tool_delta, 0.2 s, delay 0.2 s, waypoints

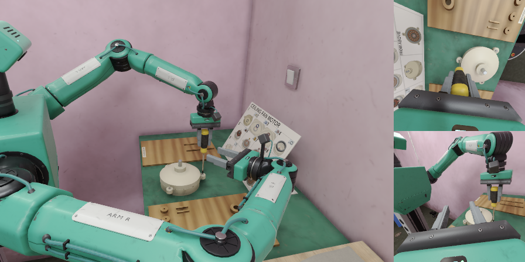R 69 388 692, -80 3 60, 60 -1 80, 50. L 40 457 911, -1 100 0, -98 -1 -22, 29. Base. Camera 651, 1 41 91, 100 -2 0

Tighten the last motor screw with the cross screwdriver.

R500500500500500500500 L499500506500500486490 B500499500
